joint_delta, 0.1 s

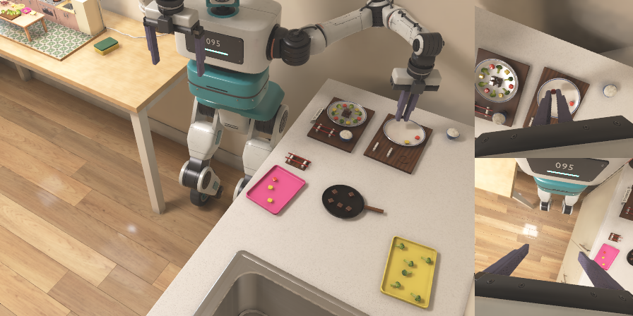R joints 151 3 -114 69 -28 100 -122, 373 4 278, 0 0 -100, 0 100 0, 128. L joints 78 141 -68 108 104 -101 -9, 72 612 60, 0 0 -100, -35 94 0, 13. Torso joints 287. Base. Camera 1239 559 991, -63 -27 -73, -40 92 0

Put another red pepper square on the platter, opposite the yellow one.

L507509477495485512481498 B500500500
